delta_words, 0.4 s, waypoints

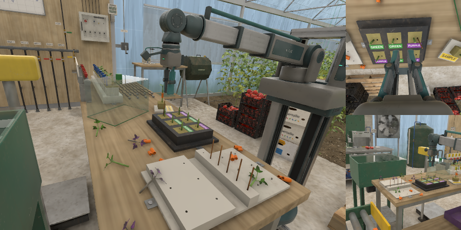R -5 145 655, 1 100 1, -47 -1 88, 16. Camera 1174, 2 35 94, 100 -7 0

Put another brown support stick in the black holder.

R right 84 down 9 near 150 cw 1
